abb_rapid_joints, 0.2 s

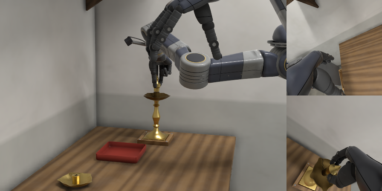R joints -2 88 68 69 -106 -83 44, 459 -557 233, 0 0 -100, -37 -93 0, 25, tips 15 27 125, 24 66 126, 6 67 126, -10 40 66, -21 39 60. L joints 49 100 -31 78 67 -115 18, 502 329 445, 0 0 -100, -100 0 0, 96, tips 15 12 123, 21 -106 124, 4 -106 125, -13 -107 122, -28 -104 102. Torso joints 590. Base. Camera 637 1106 528, -7 -98 -20, -100 7 1
T_ROB_R: MoveAbsJ [-1.7,87.6,68.4,68.6,-105.6,-82.6,44.3], vmax, fine, tool0;
T_ROB_R: g_MoveTo 25.2;
T_ROB_R: Set_thumb [14.6,26.7,124.5];
T_ROB_R: Set_index [24.4,66.2,126.0];
T_ROB_R: Set_middle [6.2,67.5,125.5];
T_ROB_R: Set_ring [-10.2,40.2,66.0];
T_ROB_R: Set_little [-21.0,39.0,59.7];
T_ROB_L: MoveAbsJ [49.4,99.9,-31.1,77.6,67.2,-115.4,17.9], vmax, fine, tool0;
T_ROB_L: g_MoveTo 96.0;
T_ROB_L: Set_thumb [15.0,12.0,123.1];
T_ROB_L: Set_index [21.1,-105.6,124.2];
T_ROB_L: Set_middle [4.0,-106.2,125.3];
T_ROB_L: Set_ring [-12.6,-106.9,121.5];
T_ROB_L: Set_little [-28.1,-104.4,102.2];
Set_torso [590.1];
Set_base [0.0,0.0,0.0];

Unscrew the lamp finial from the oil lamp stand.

T_ROB_R: MoveAbsJ [-2.5,87.4,68.5,70.8,-104.1,-80.8,40.0], vmax, fine, tool0;
T_ROB_R: g_MoveTo 9.6;
T_ROB_R: Set_thumb [16.2,35.3,122.5];
T_ROB_R: Set_index [22.9,60.4,124.4];
T_ROB_R: Set_middle [6.1,63.7,124.0];
T_ROB_R: Set_ring [-10.3,40.3,64.6];
T_ROB_R: Set_little [-20.8,39.0,58.7];
T_ROB_L: MoveAbsJ [49.5,99.9,-31.1,77.7,67.3,-115.4,17.9], vmax, fine, tool0;
Set_base [-0.2,-0.1,0.0];
